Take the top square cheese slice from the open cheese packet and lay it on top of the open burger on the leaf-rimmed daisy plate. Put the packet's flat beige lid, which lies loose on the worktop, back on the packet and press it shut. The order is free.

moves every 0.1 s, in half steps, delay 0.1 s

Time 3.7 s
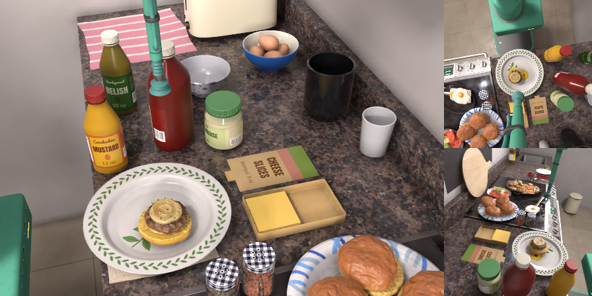C540 R481604405500600500474500597040e388543384

hold
R506512499
R515532499
R527554499
R537572499
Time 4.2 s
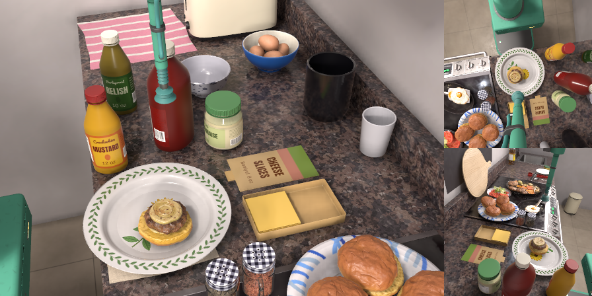C540 R484611405500600500474500597040e390543384

R543584500
R549586501
R555588500
R559588501
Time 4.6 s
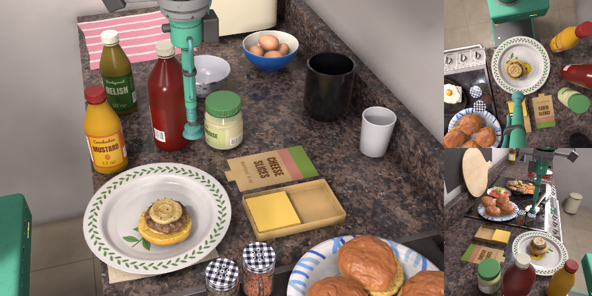C540 R495630405499600500474500597040e401546386

R562582504
R566578505
R572574506
R576570507
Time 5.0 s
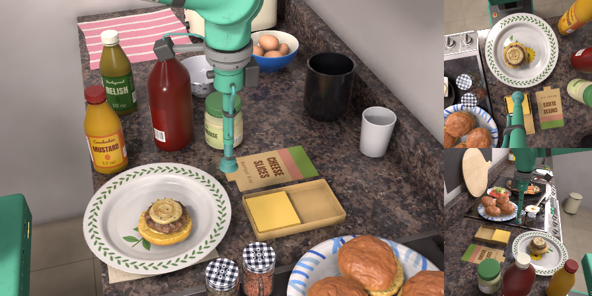C540 R510648406499600500474500597040e418552389

R572562508
R562550506
R546536503
R532526502
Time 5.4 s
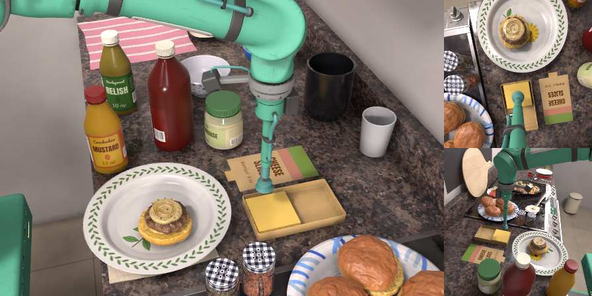C540 R523660408499600500474500597040e432560391

R516514501
R504504501
hold
hold
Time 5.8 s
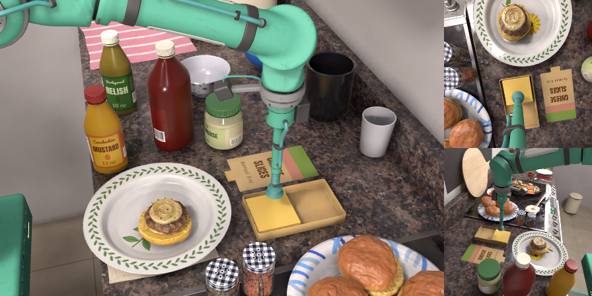C540 R526662408500600500474500597040e434561392

hold
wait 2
R498496498
hold
hold
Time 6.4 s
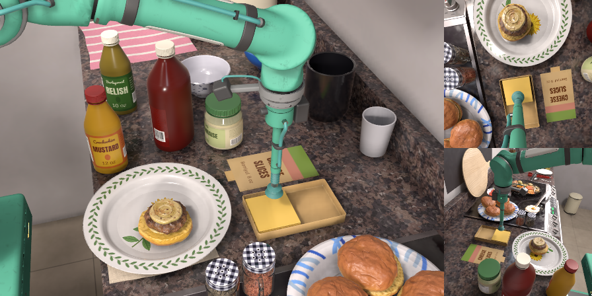C540 R526662408500600500474500597040e434561392

R498500500500500500460
R498516500
R498536500
R498546500
R498546498
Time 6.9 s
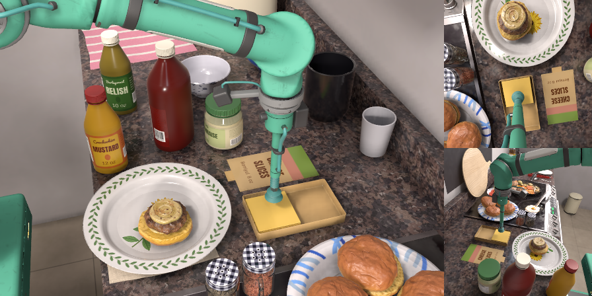C540 R526668408500600500474500597000e436562392

R498534498
R500520500
R500506500
hold
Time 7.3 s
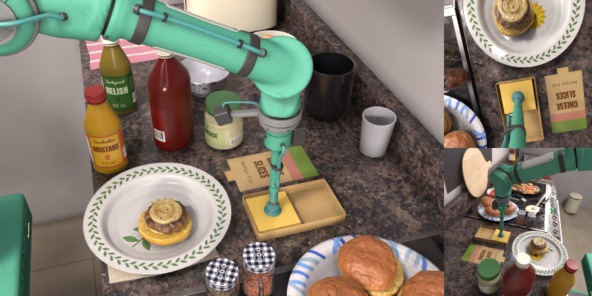C540 R525674408500600500474500597000e437564392

hold
R500488498
R500474498
R502454500
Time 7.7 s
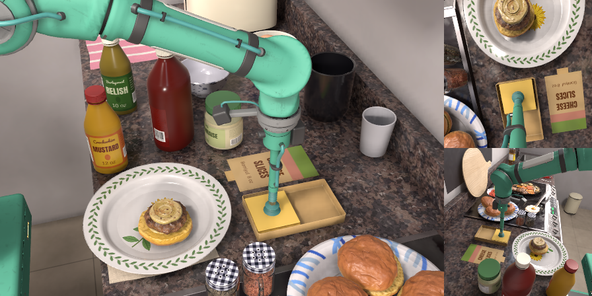C540 R525672408500600500474500597000e436563392

R498440500
R480428498
R458428494
R433448489
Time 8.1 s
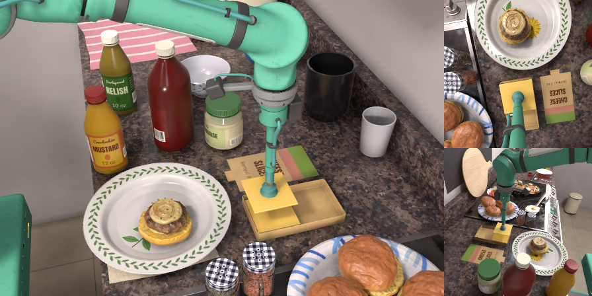C540 R521657407501600500474500597000e428557391

R411478487
R403494485
R405498486
R413500487
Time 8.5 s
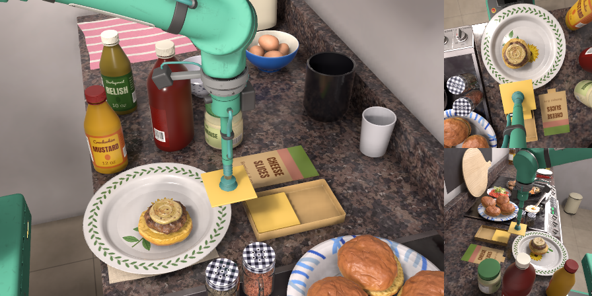C540 R500654404501600500474500597000e409549387

R425500489
R441502491
R458502494
R480500498
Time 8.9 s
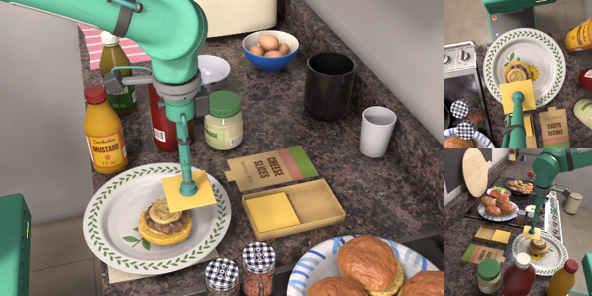C540 R485654402501600500474500597000e397546385

R496500499
hold
hold
hold
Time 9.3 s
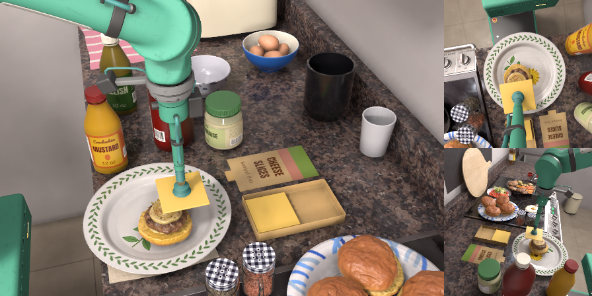C540 R485654402500600500474500597000e396546385

hold
hold
R504500501
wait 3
R490504498
R478510496
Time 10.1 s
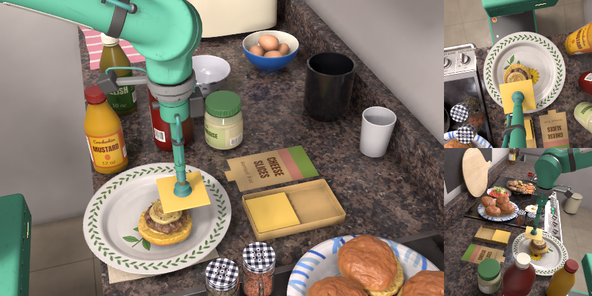C540 R485655402500600500474500597000e396546385

R469518494
R465526493
R476532495
R492534498
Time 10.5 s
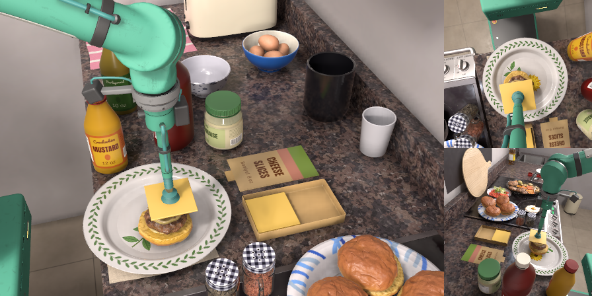C540 R478659401500600500474500597000e391546384

R500526500
R502514498500500500530
hold
hold
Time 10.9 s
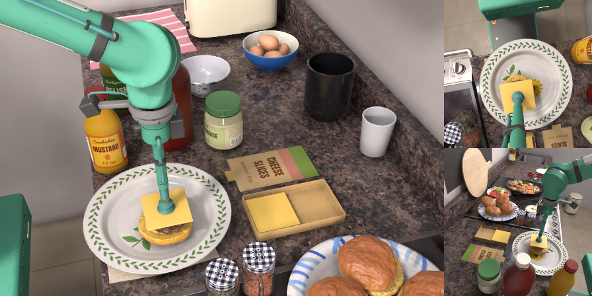C540 R478664401500600500474500597000e393546384

hold
hold
hold
hold
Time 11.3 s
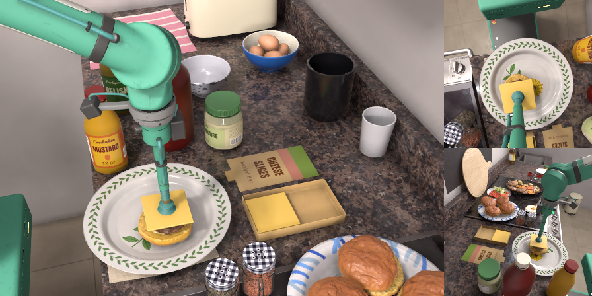C540 R478664401500600500474500597040e393546384

R500500500
hold
hold
hold
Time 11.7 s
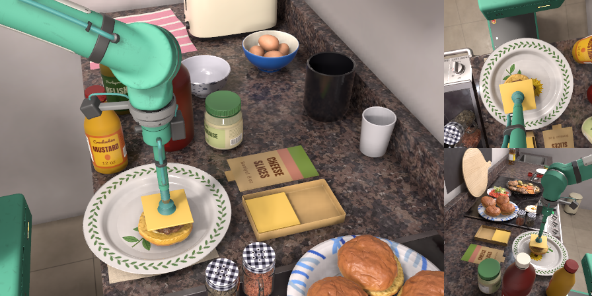C540 R478664401500600500474500597040e393546384

hold
hold
R498498500
hold
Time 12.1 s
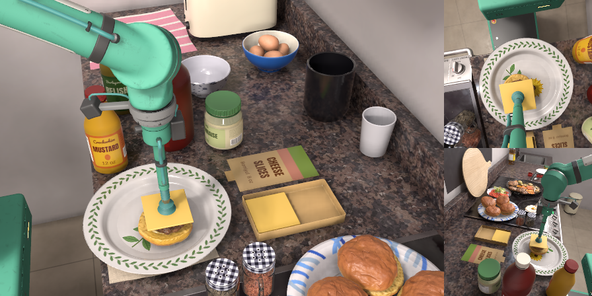C540 R478664401500600500474500597040e393546384

R498498498
hold
hold
hold
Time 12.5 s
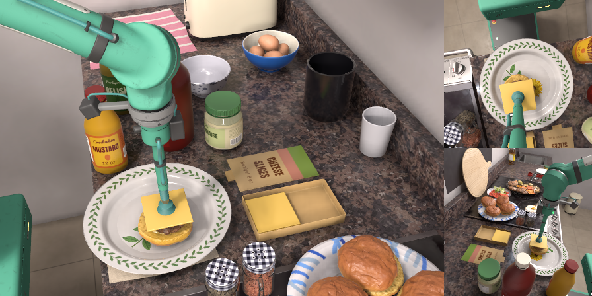C540 R478664401500600500474500597040e392546384

R502486500
R506470503
R516458513
R532456526
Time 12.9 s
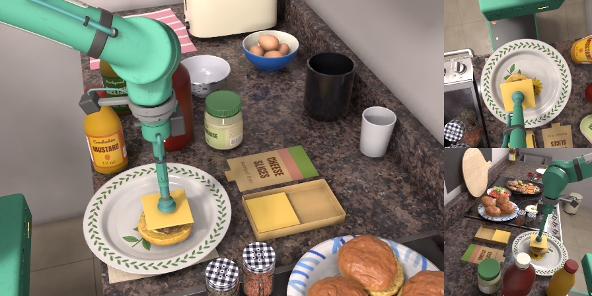C540 R479660401500600500474500597040e392546384

R553472543
R571488556
R575498563
R578502562
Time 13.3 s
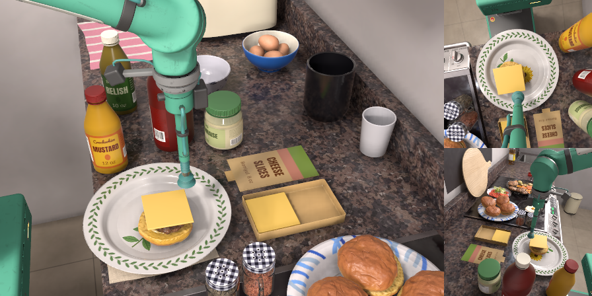C540 R491655412500600499474500597040e406548389

R578502562
R576502562
R576502562
R576502562
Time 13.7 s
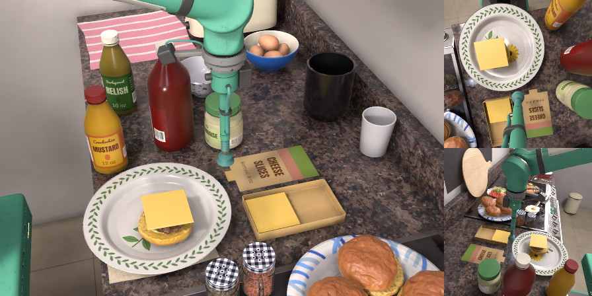C540 R510656428499600499474500597040e423556397

R576506562
R572512559
R556528546
R537540530
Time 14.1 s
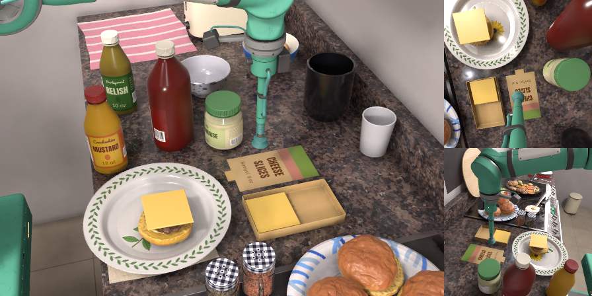C540 R524659439499600499474501597040e438567405

R520538514
R507528503
R500514500
hold
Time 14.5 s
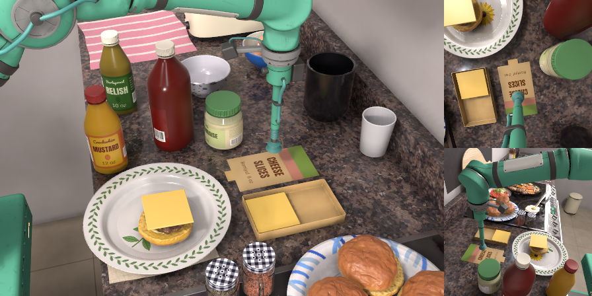C540 R528666442500600500474500597040e441570407

hold
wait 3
R498496498
hold
R498496498
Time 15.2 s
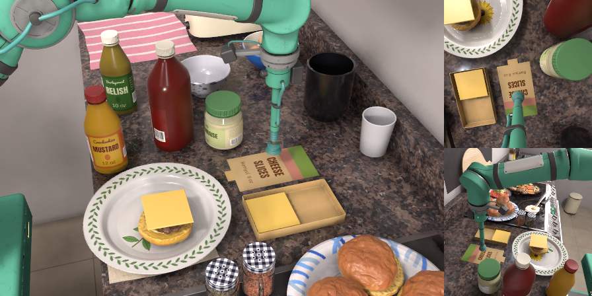C540 R528666442500600500474500597040e441570407

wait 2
R498516498500500500460
R498536500
R498550500
R498548498
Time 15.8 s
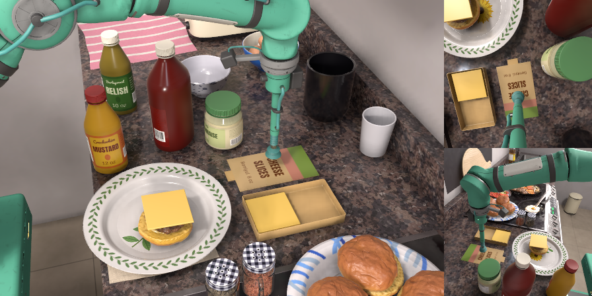C540 R528672442500600500474500597000e442571407

R498536498
R498520500
hold
R500502500
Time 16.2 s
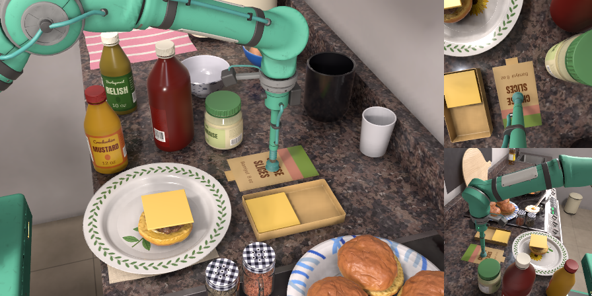C540 R528678442500600500474500597000e443573408

hold
hold
R500492500
R500476498
R501454494
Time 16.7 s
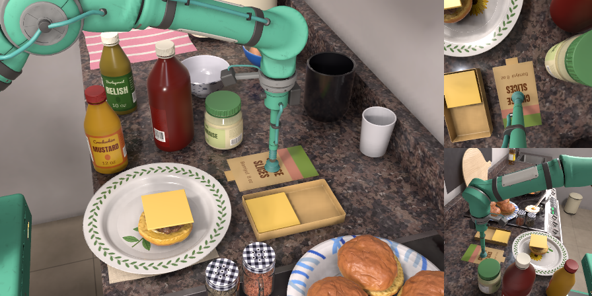C540 R528677442500600500474500597000e443572408

R503442486
R507444463
R512456437
R514476425
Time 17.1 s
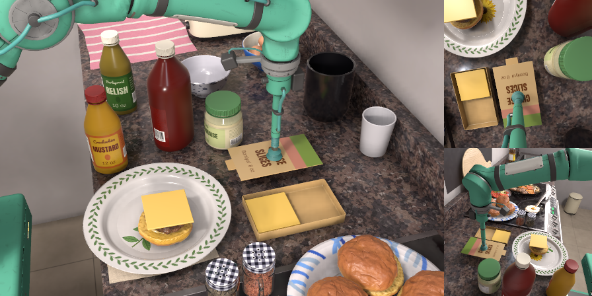C540 R529666437500600500474500597000e441568403

R515492432
R512498447
R507498463
R504498480
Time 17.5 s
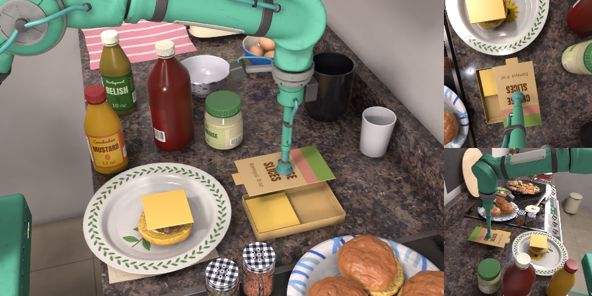C540 R532664423500600500474500597000e441568398

hold
hold
hold
hold
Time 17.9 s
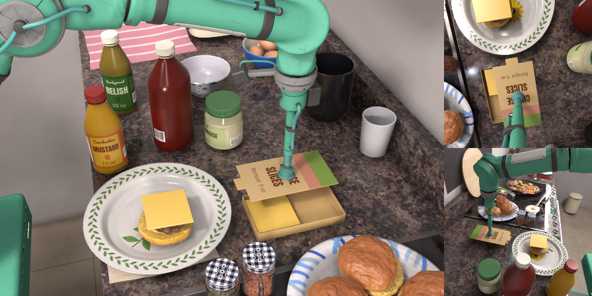C540 R533664422500600500474500597000e442568398

hold
R500500500
hold
R500500500
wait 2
R503502486
R508504471
R511508453
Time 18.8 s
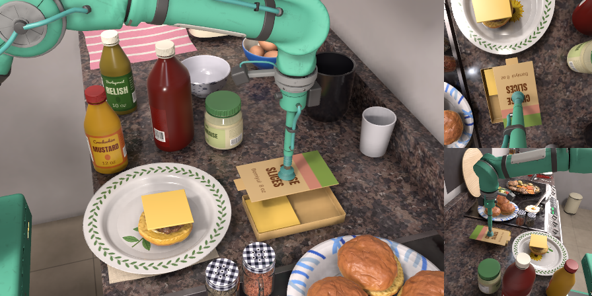C540 R533665420500600500474500597000e442568397

R513512445
R510524461
R504532480
R501526494
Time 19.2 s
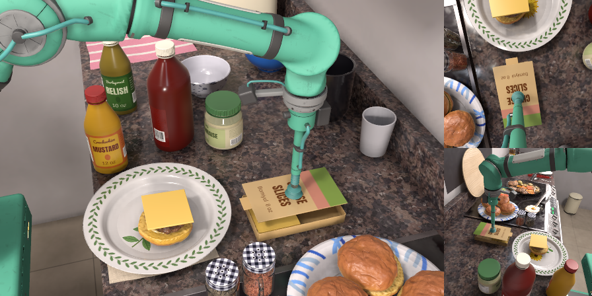C540 R535669411500600500474500597000e444569394

R500514498
R498514500
R498518500
R500526500
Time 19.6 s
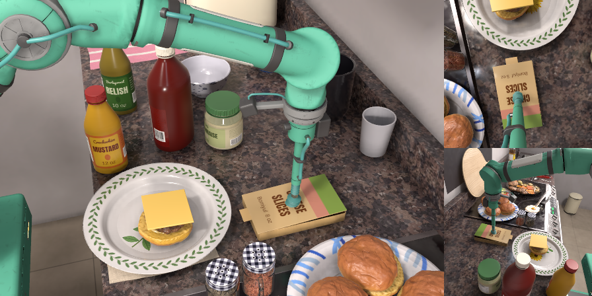C540 R535673411499600499474500597000e446571394

R500538500
R500544500
R500554500
R500550498
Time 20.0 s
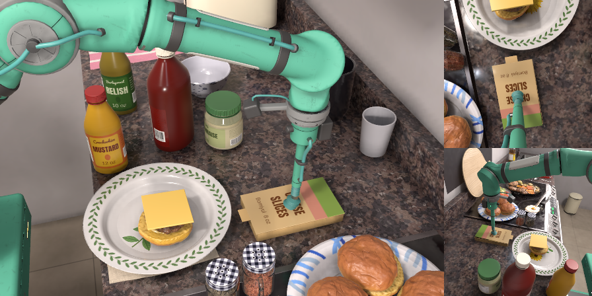C540 R535675411497600499474500597000e447572395

hold
hold
R498534498
R499534496503500494530
